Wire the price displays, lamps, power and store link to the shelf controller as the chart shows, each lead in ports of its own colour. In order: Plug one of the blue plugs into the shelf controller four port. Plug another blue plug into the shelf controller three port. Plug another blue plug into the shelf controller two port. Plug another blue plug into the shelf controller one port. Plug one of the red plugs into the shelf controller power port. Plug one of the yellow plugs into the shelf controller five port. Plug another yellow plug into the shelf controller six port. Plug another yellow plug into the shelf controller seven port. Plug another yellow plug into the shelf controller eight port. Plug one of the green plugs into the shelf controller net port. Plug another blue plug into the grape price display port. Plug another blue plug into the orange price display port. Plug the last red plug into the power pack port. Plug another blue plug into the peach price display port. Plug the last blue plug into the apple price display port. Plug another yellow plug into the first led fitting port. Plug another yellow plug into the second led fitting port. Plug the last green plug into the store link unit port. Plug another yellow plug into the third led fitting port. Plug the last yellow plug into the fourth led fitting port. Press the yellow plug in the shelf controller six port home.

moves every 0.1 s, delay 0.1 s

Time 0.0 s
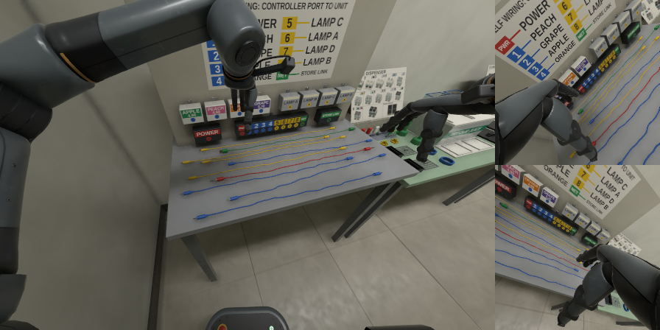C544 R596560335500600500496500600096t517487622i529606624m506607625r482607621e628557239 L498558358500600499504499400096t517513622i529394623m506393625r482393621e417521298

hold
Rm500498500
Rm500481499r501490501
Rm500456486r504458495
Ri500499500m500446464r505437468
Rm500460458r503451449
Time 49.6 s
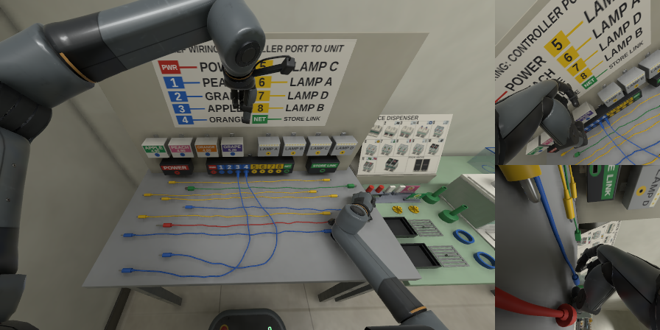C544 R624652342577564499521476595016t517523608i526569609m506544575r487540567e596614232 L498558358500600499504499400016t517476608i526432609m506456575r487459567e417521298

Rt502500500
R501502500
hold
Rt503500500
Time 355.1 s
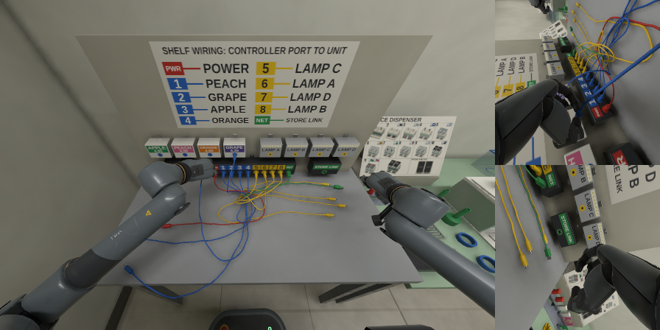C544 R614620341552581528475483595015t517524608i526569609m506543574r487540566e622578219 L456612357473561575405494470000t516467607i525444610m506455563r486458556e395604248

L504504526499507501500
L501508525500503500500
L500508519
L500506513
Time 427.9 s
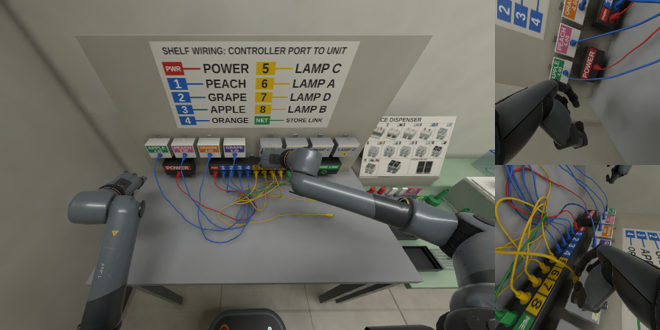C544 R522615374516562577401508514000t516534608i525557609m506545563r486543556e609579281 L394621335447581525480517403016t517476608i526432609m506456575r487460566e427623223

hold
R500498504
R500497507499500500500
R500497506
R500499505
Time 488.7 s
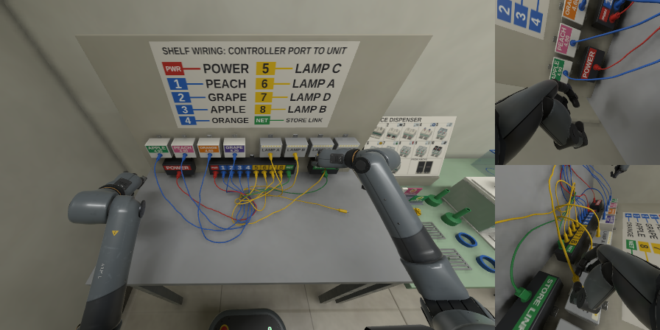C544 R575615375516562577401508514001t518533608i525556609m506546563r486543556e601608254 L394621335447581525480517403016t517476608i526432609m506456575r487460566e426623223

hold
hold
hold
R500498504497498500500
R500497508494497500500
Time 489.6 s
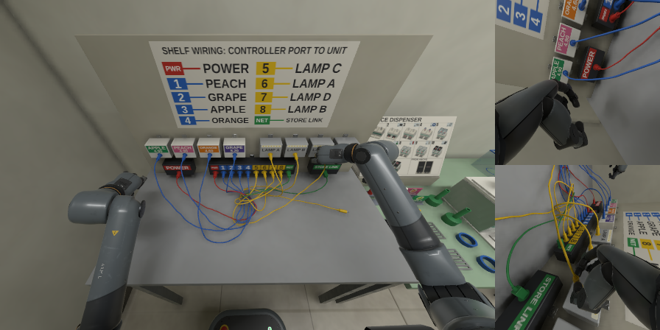C544 R575614379514566574401509511001t517533608i525556609m506546563r486543557e602605260 L394621335447581525480517403016t517476608i526432609m506456575r487460566e426623223

R500500504
R500500505
Rt502511495i499488492m500499500
R501500503500500500500t503513494i499487491
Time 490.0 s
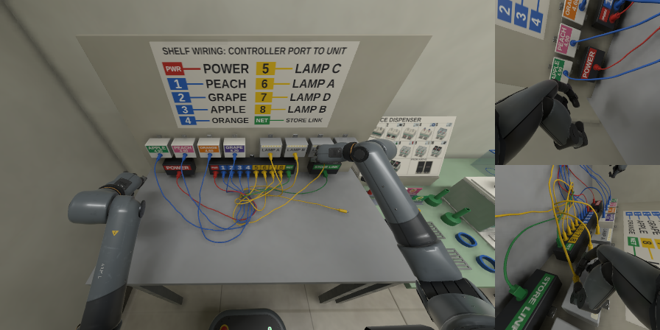C544 R574614380514566574401509511001t517533607i525556609m506546563r486543557e601605262 L394621335447581525480517403016t517476608i526432609m506456575r487460566e427623224

Rt503515493i499485490
Rt504517492i499483488
Rt504519490i499482486
Rt504520490i499481486
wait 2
R501500503501500500500
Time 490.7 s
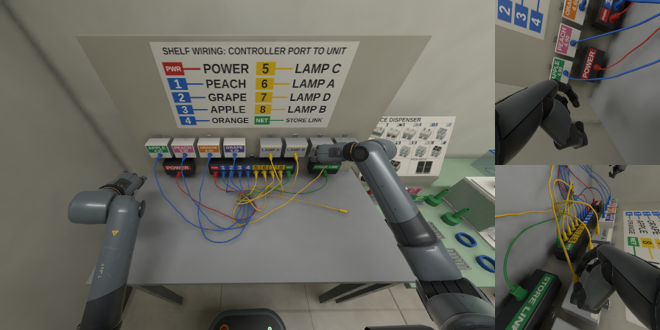C544 R574614380514566574401509510001t517533607i525556609m506545563r486543557e601605262 L394621335447581525480517403016t517476608i526432609m506456575r487460566e427623224

R501500504502499500500
R501500506
R501500508501500500500
R501500510
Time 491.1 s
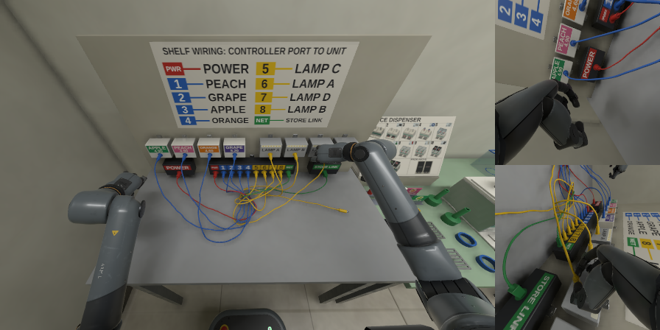C544 R574614381513565575401509510001t517533607i525556609m506545563r486543557e601605262 L394621335447581525480517404016t517476608i526432609m506456575r487460566e426623224

R502500511501500500500
R501501510 L500501502
L500501502
hold
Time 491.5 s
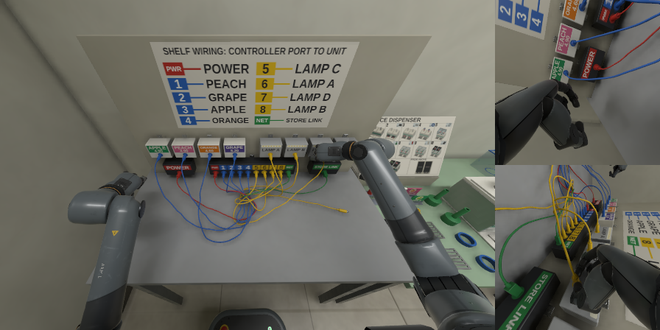C544 R574614383513565575401508510001t517533608i525556608m506545563r486543557e601604264 L394621335447581525480517404016t517476608i526432609m506456575r487460566e427623224

R502501505
hold
L501501502
hold
hold
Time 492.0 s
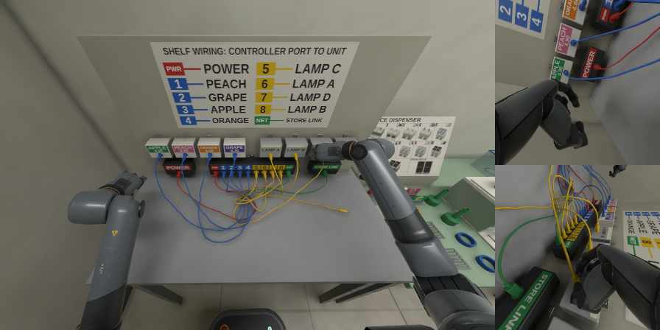C544 R574614383513565575401508510001t517533608i525556609m506545563r486543557e601604264 L394621335447581525480517404016t517476608i526432609m506456575r487460566e427623224

R501500502
R500500500
R499500499
R500500498
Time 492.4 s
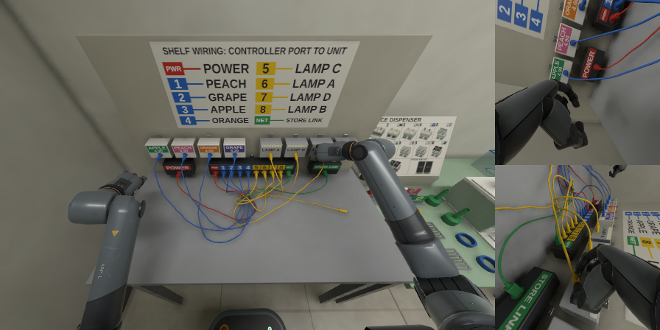C544 R574614382513564575401508510001t517533608i525555609m506545563r486543557e601605263 L394621335447581525480517403016t517476608i526432609m506456575r487460566e427623223

R500500497t504519490i499483488
Rt503516492i499486490r500500499
Rt504518490i499484488
Rt504520489i499482487
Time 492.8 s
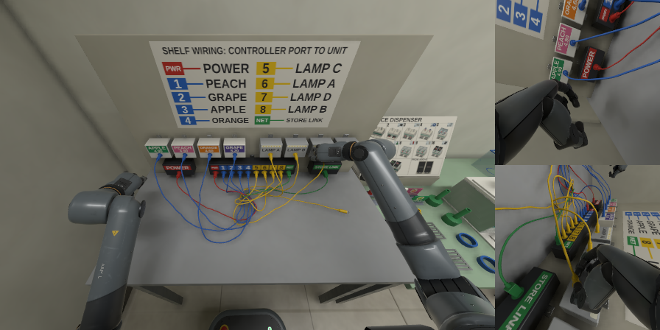C544 R574614382513564575401508510001t516533608i525555609m506545563r486543556e601605262 L394621335447581525480517403016t517476608i526432609m506456575r487460566e427623223

Rt504521488i498482486
Rr500500501
hold
hold
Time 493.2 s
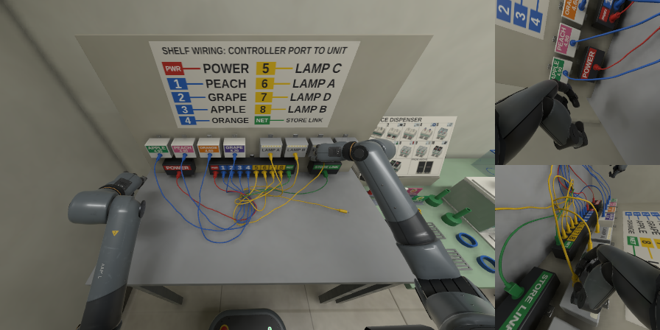C544 R574614382513564575401508510001t516533608i525555609m506545563r486543556e601605262 L394621335447581525480517403016t517476608i526432609m506456575r487460566e427623223

R499500499t502511495i499490494
Rt501500500i500499500r500500499
R500500500t500499500i500501500
R500499500t500498500i500502500
R499497497t500497500i500503500
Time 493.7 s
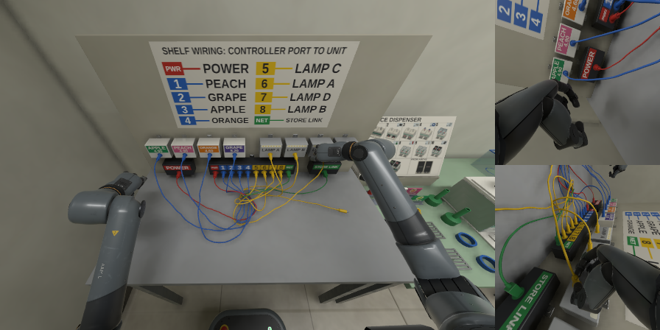C544 R574614382513564575401508510002t516532608i525556610m506545563r486543556e601605262 L394621335447581525480517403016t517476608i526432609m506456575r487460566e427623223

R498494494t500497500i500503500
R497488490t501493500i501509500m500499504r500499504
R496482485t501493500i501510500m500500506r500499505
R496475476t501496500m500501507r500499505e505500488
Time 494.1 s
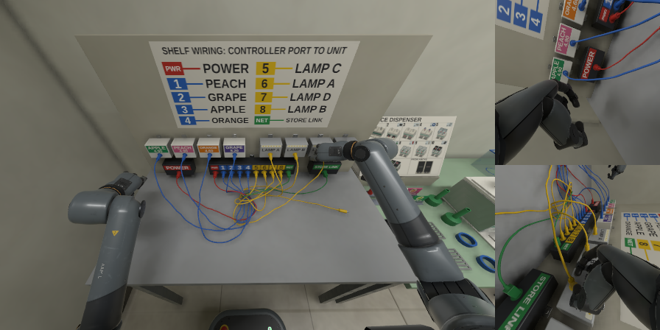C544 R573611379513564575401508510008t516528608i525561610m506544564r486543557e602604261 L394621335447581525480517403016t517476608i526432609m506456575r487460566e426623223

R497471470500501500500m500500506r500499506e506501484
R500477469500506502500i500501499m500499505r500499505e504504479
R503488471500512503500m500499504r500499504e499508475
R506501479500519505500e490514474
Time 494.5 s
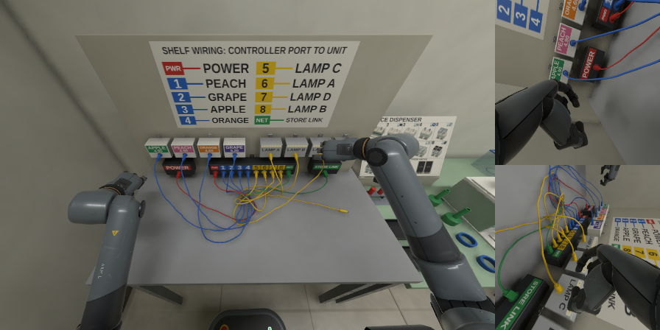C544 R573600367515564575401507514016t517524608i526568609m506544573r487541564e604605254 L394621335447581525480517403016t517476608i526432609m506456575r487460566e427623223

R508510486501524507500e482518476
R509514489501525507500r500500501e477520478
R510515490501526507500e472521482
R510515490501526507500e468520485
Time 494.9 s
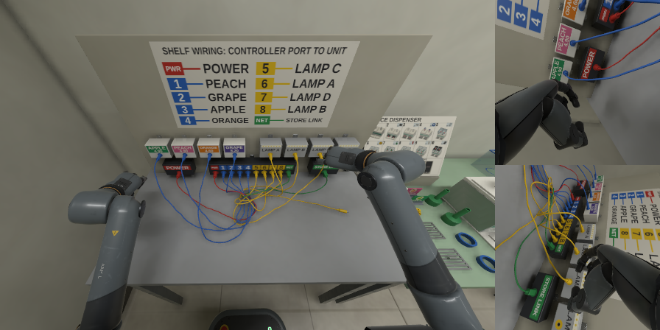C544 R576603360531566569409500541016t517524608i526568609m506544575r487540566e597613243 L394621335447581525480517403016t517476608i526432609m506456575r487460566e426623223

R510515489501526507500
R510515490501526507500
R510515490501526507500
R510515490501527506500
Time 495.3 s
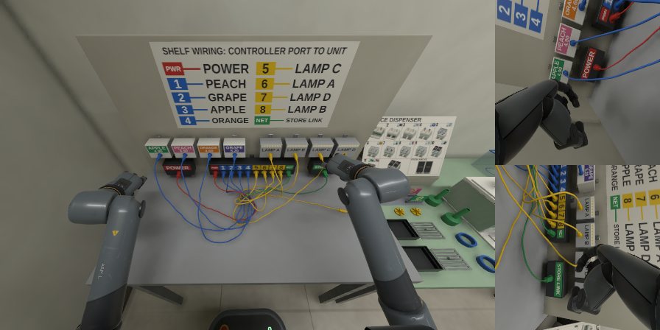C544 R582610354549570552436488576016t517524608i526568609m506544575r487540567e583621237 L394621335447581525480517403016t517476608i526432609m506456575r487460566e427623223

R510516490500527506500e472508498
R510516491500526507500e488503499
R511516491501526507500e496501500
R512515491501526507500e494502503
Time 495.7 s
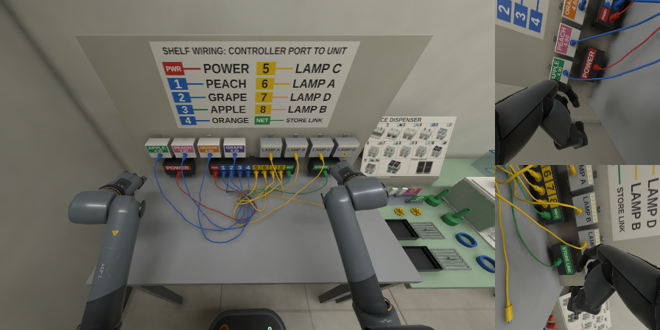C544 R586616350558575533468483593016t517524608i526568609m506544575r487540567e572624235 L394621335447581525480517403016t517476608i526432609m506456575r487460566e427623223

R512515490501526507500e498501506
R511515490500526507500e505499508
R512515491500526507500e502499510
R512514491501525507500e502499511
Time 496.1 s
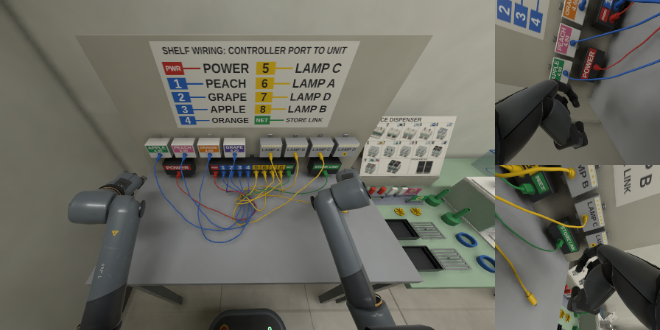C544 R592624344557582508514481597016t517524608i526568609m506544575r487540567e572624237 L394621335447581525480517403016t517476608i526432609m506456575r487460566e427623223

R512513491501524506500e500500511
R509510493500519505500e495501510
R506507495500512504500
R503503497500506502500
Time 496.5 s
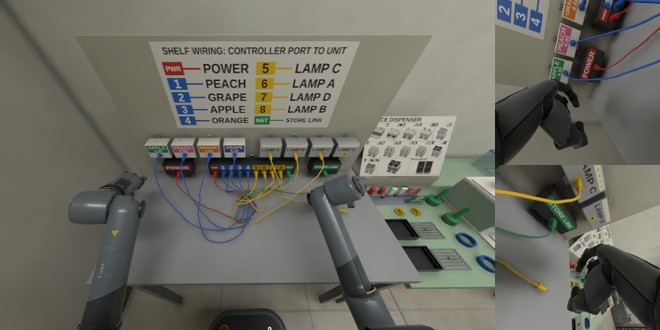C544 R597630340549587490548483586016t517524608i526568609m506544575r487540567e571624241 L394621335447581525480517403016t517476608i526432609m506456575r487460566e426623223

hold
R500500500
hold
hold
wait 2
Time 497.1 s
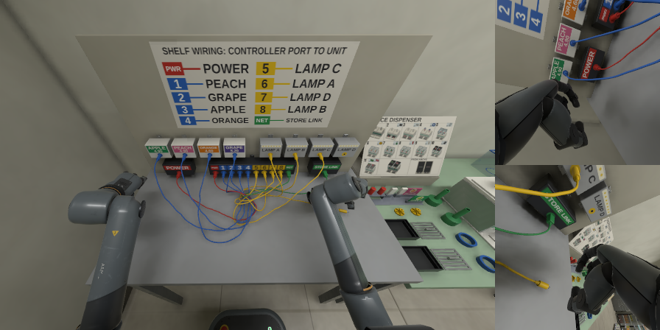C544 R598630339547588487553484583016t517524608i526568609m506544575r487540567e570624242 L394621335447581525480517403016t517476608i526432609m506456575r487460566e427623223

R500506500499500496500
R500515501497500492500
R499526502495500487500
R499535502493500482500
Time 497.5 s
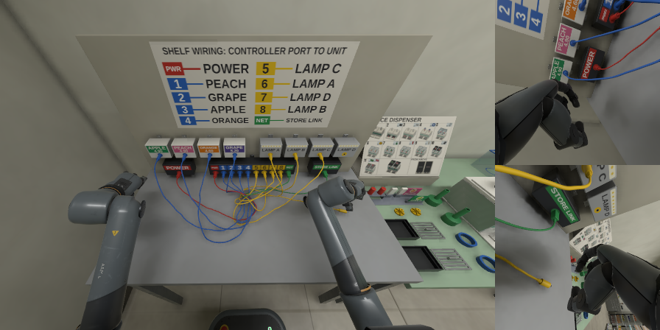C544 R598633339552584486552482583016t517524608i526568609m506544575r487540567e570624242 L394621335447581525480517403016t517476608i526432609m506456575r487460566e427623223

R499537502494500483500
R499533502495499486500
R499526501497499491500
R500520500499500496500
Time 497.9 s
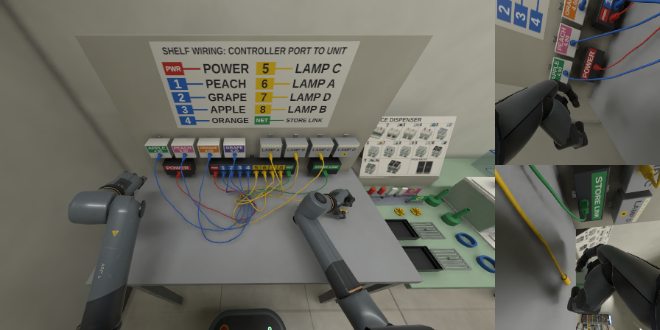C544 R598649339572566479546477586016t517524608i526568609m506544575r487540567e572624242 L394621335447581525480517403016t517476608i526432609m506456575r487460566e427623223

R500513500
R500507500
R500505500t501500500
Rt502500500
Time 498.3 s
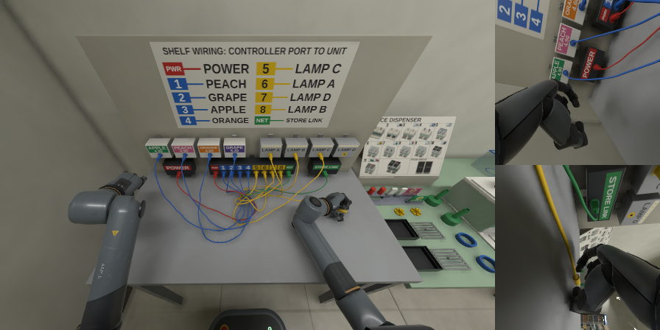C544 R598654340574564479546476586015t515524607i526568609m506544575r487540567e572624243 L394621335447581525480517403016t517476608i526432609m506456575r487460566e427623223

Rt503499500
Rt504499500
hold
Rt505499501
Rt506499501
hold
Rt506499501
hold
Rt504502501i500498500
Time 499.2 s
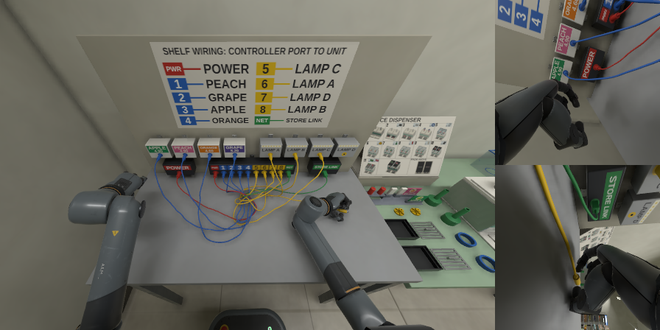C544 R598654340574564479546476586015t516524607i526568609m506544575r487540567e572624243 L394621335447581525480517403016t517476608i526432609m506456575r487460566e427623224

Rt502504501i500495500
hold
R501504500500500500500t502504500i500495500
R501503500i499495500
hold
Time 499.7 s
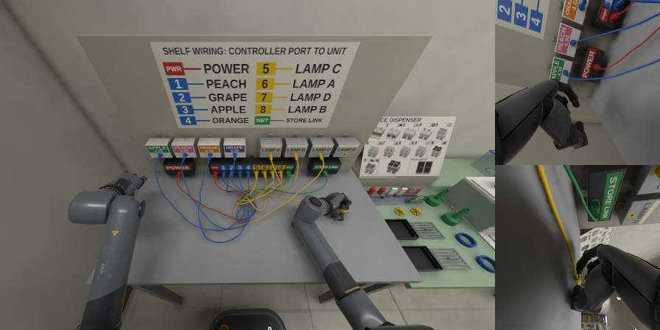C544 R598654340574564479546476586010t515527607i526564609m506544575r487540567e572624243 L394621335447581525480517403016t517476608i526432609m506456575r487460566e427623223

Rt502502500i500495500
Rt502503500i500495500
hold
Rt501503500i500495500
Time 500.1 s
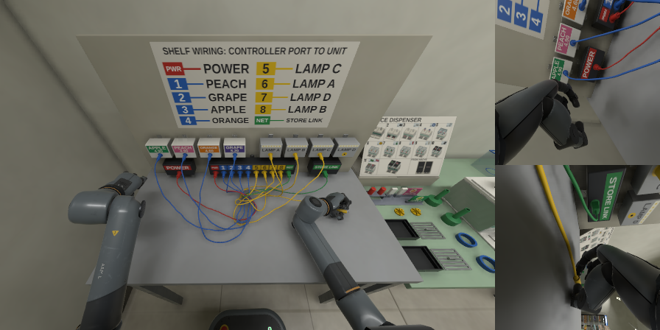C544 R598654340574564479545476586005t516530607i525559609m506544575r487540567e572624242 L394621335447581525480517403016t517476608i526432609m506456575r487460566e427623223

Rt501504500
Rt501502499i500497498
Rt501510495i499490494m500500498r500500498
Rt503517491i499484489m500500497r500500497
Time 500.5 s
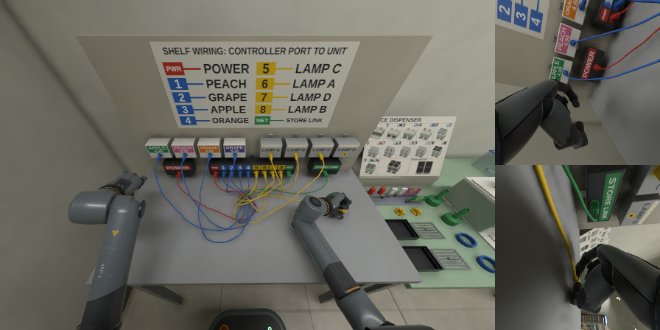C544 R598654340574564479545476586001t517532607i525557609m506544575r487540567e572624242 L394621335447581525480517403016t517476608i526432609m506456575r487460566e427623223

Rt503518491i498482488m500500497r500500497
R501500498t504519491i498481487m500500497r500500497
R501496498m500500497r500500497
R501492499i498480486m500500497r500500497
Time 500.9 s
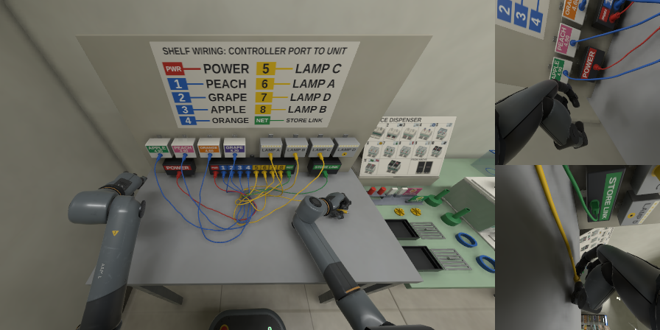C544 R598654340574564479545476586000t516534606i525557609m506544572r487540564e572624242 L394621335447581525480517403016t517476608i526432609m506456575r487460566e427623223

R500490500t505515493i499483489m500500497r500500497
R500493500t504511495i499487491m500500497
Rt503508496i499490493m500500497r500501497
R500499500m500500497
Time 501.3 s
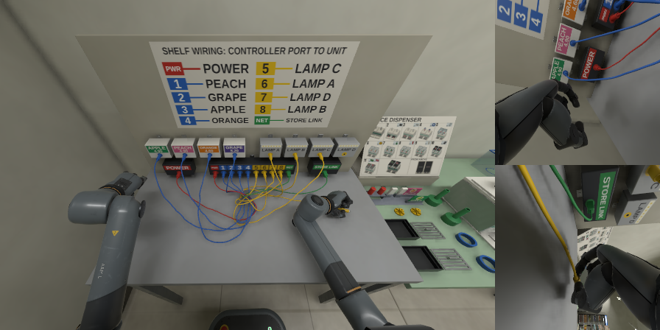C544 R598651339574564479546476586000t516534607i525556610m506544568r487541560e572624242 L394621335447581525480517403016t517476608i526432609m506456575r487460566e427623223

Rm500500497r500501498
hold
Rt503508497m500501499r500501499
hold
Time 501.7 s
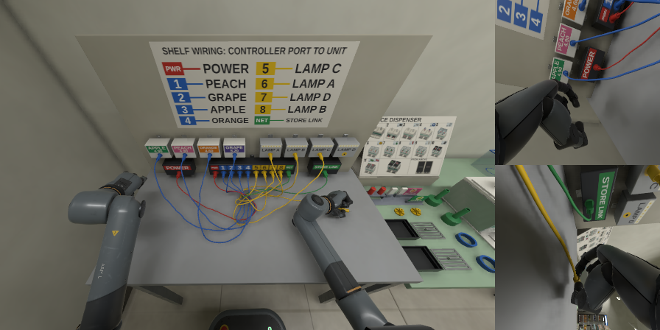C544 R598650339574564479546476586000t516533607i525556609m506544564r487542557e572624242 L394621335447581525480517403016t517476608i526432609m506456575r487460566e427623223

hold
hold
R500493500
R500485500
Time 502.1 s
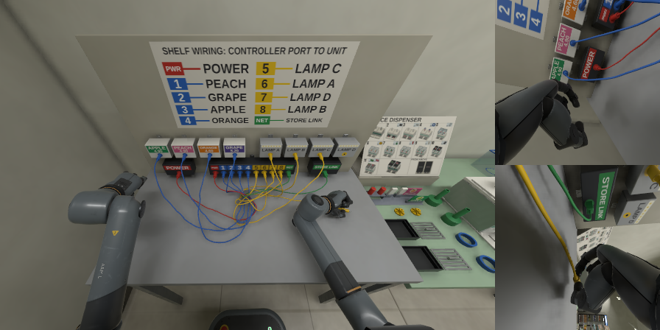C544 R598650339574564479546476586001t516533607i525556609m506545563r486543556e572624242 L394621335447581525480517403016t517476608i526432609m506456575r487460566e427623223

R500474500e505499503
R500466500499498500500
R500466502496495501500
R501470504494492501500t503511496i499488492
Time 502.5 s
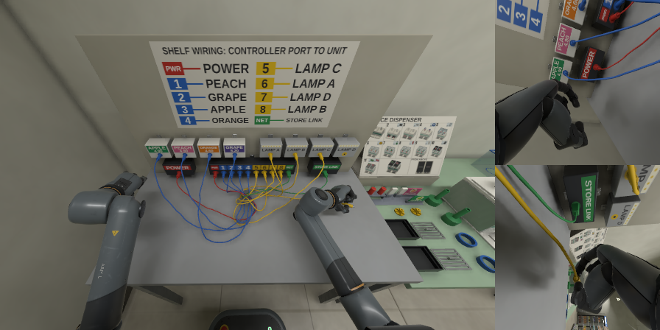C544 R598639340574564479544477587001t516533607i525556609m506545563r486543556e573624243 L394621335447581525480517403016t517476608i526432609m506456575r487460566e427623223

R500477506492487501500t504513494i499486490
R501483507489483502500t504515493i499484489
R502487508488480502500t504517492i499483487
R501489510487478502500t505519491i499481486
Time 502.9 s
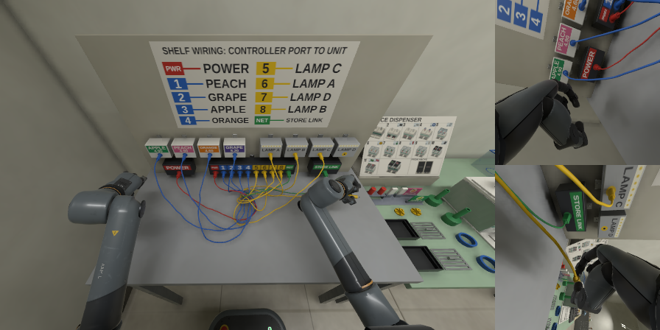C544 R598630342575564484531487594001t516533607i525556609m506545563r486543556e577622244 L394621335447581525480517403016t517476608i526432609m506456575r487460566e427623223

R501490509487478503500t505519490i499480485
R501489509488478503500
R501490509490478502500
R502489509492478502500
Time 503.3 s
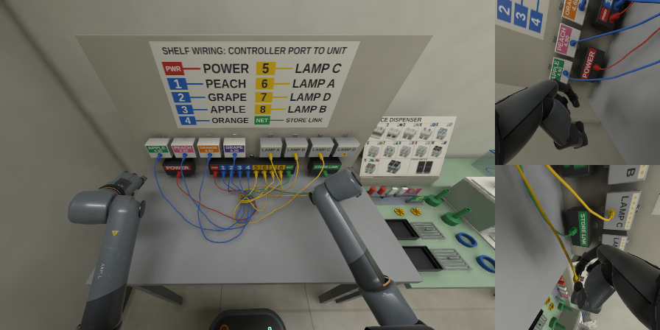C544 R599624347576565498494510599000t516534607i525556610m506545563r486543556e584620245 L394621335447581525480517403016t517476608i526432609m506456575r487460566e427623223

R502489508493477502500
R502490508495477502500
R502491508497477502500
R502490508498476501500
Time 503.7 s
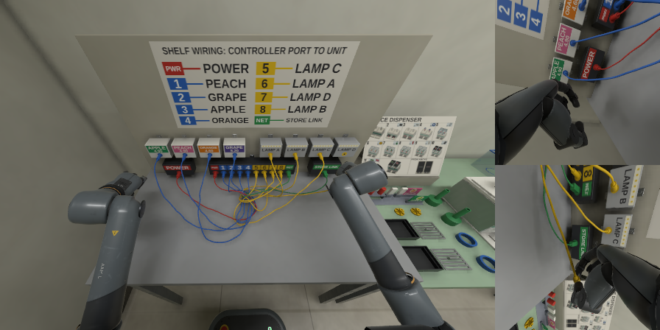C544 R599620352572567517461520590000t516534607i525556610m506545563r486543556e592616245 L394621335447581525480517403016t517476608i526432609m506456575r487460566e427623223

R503490507500476501500
R504491507502476502500
R503491507504475502500
R503491507505475502500
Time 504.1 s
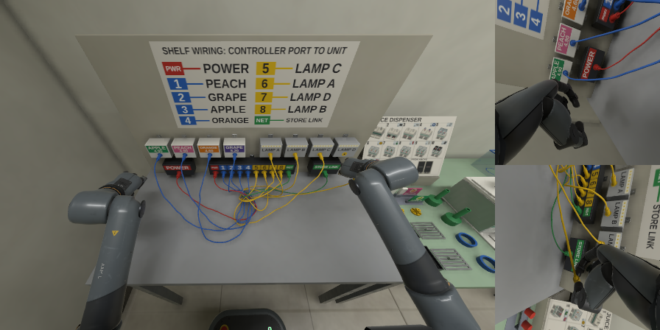C544 R600616355562568538434520572000t516534607i525556610m506545563r486543556e600611242 L394621335447581525480517403016t517476608i526432609m506456575r487460566e427623223

R504491507506475502500
R505492508505475502500
R505493510505477503500
R504496512505480503500
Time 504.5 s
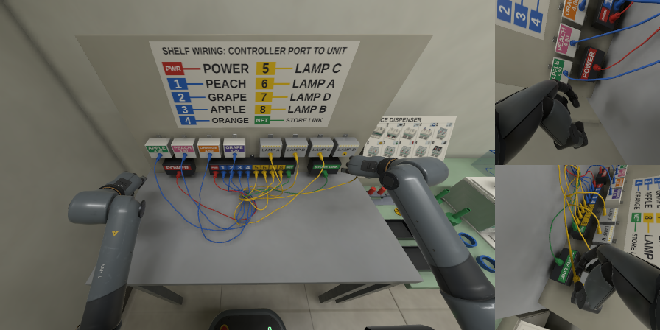C544 R601612360538565566409513539000t516534607i525556610m506545563r486543556e608604239 L394621335447581525480517403016t517476608i526432609m506456575r487460566e427623223

R503500516504484502500
R502503519502489501500t506517491i499481485
R501507522501494501500t505513494i499485488m500501499r500501499
R501510522500497500500t504508497i499489492
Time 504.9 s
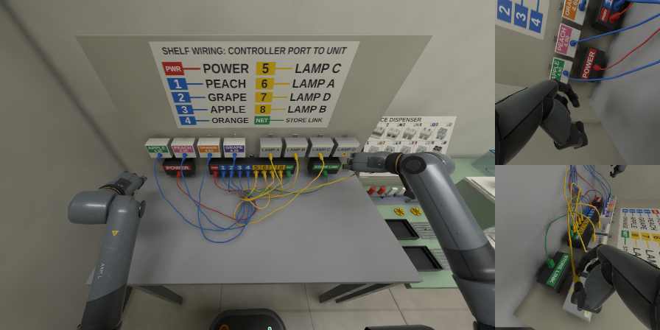C544 R601611366519562576402509518000t516534607i525556610m506545563r486543556e611600245 L394621335447581525480517403016t517476608i526432609m506456575r487460566e426623223

R500509518500499500500i499488491
R500506512t503511495i499487490
R500503505i499488491
Rt502509497i499490493
